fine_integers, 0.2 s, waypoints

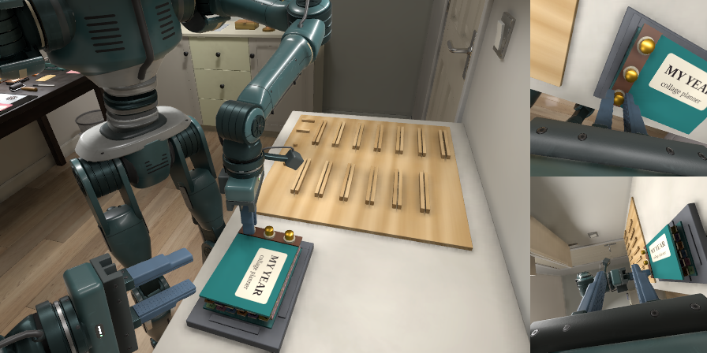R 557 -209 175, 7 99 -14, 5 -14 -99, 40. L 451 -16 69, 0 -1 -100, 62 -78 1, 15. Base. Camera 863 -327 521, -63 54 -56, 68 73 -6
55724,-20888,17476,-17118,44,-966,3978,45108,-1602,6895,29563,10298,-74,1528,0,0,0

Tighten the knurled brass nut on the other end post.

55729,-20887,17474,-17121,43,-965,3978,45052,-1489,6803,29655,10036,-80,23,-2,0,2
